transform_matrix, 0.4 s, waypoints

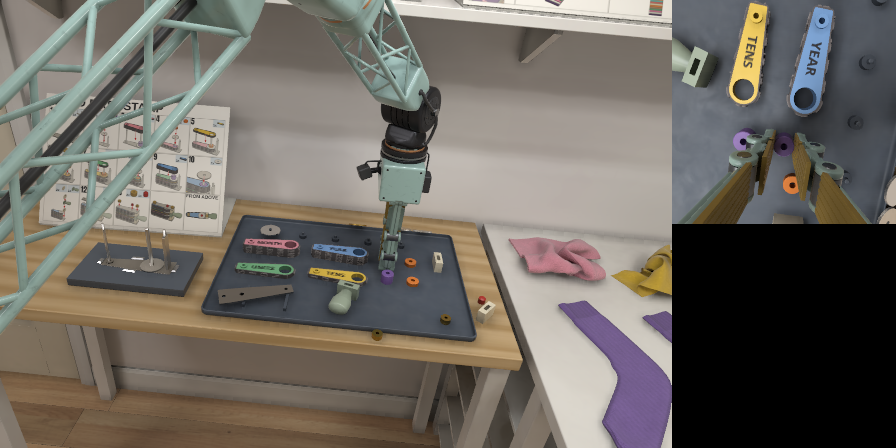R 794 -500 34, 0 0 -100, 100 0 0, 25. Base. Camera -104 -395 644, 86 1 -52, 6 -100 8
matrix: 0.001 1.000 -0.003 0.794 1.000 -0.001 -0.001 -0.500 -0.001 -0.003 -1.000 0.034; gripper: 0.025
base: 0.000 0.000 0.000

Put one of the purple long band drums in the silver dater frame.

matrix: 0.001 1.000 -0.001 0.793 1.000 -0.001 -0.001 -0.498 -0.001 -0.001 -1.000 0.048; gripper: 0.015
